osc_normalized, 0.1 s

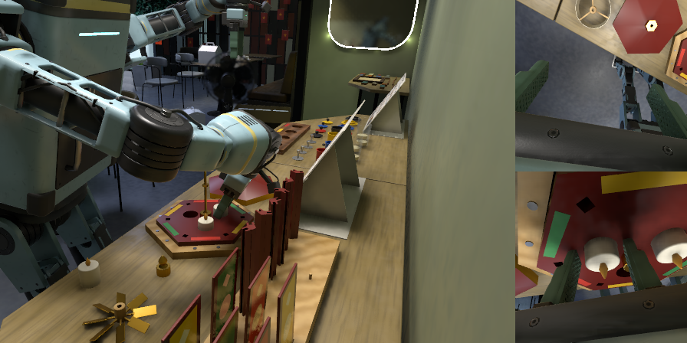R 386 3 43, -43 6 -90, -16 -99 1, 48. L 362 363 390, 0 0 -100, 0 -100 0, 110. Base. Camera 533 -796 468, -7 93 -37, 99 9 4

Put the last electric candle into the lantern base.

[0.000, 0.000, 0.069, 0.000, 0.000, 0.000, 0.12, 0.000, 0.000, 0.000, 0.000, 0.000, 0.000, -1.00, 0.000, 0.000, 0.000]
